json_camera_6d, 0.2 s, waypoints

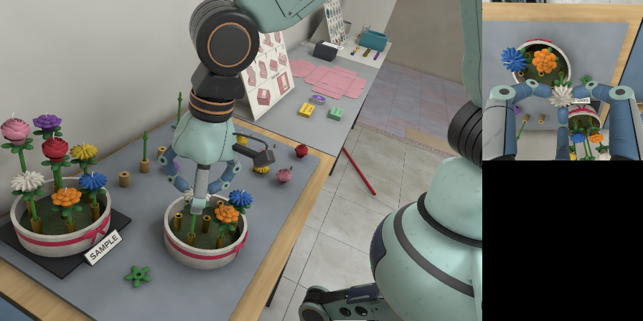R -70 57 540, -19 81 55, -81 18 -56, 34, tips 0 -26 132, 21 13 133, -21 13 133. Base. Camera 512, 18 -81 -55
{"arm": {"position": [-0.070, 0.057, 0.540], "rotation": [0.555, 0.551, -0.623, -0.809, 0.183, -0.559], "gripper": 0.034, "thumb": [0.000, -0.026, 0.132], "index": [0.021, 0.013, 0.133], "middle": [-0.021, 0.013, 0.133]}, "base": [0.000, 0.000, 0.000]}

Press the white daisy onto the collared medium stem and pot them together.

{"arm": {"position": [-0.071, 0.061, 0.543], "rotation": [0.555, 0.552, -0.622, -0.808, 0.181, -0.560], "gripper": 0.020, "thumb": [0.000, -0.023, 0.131], "index": [0.015, 0.011, 0.130], "middle": [-0.015, 0.011, 0.129]}, "base": [0.000, 0.000, 0.000]}
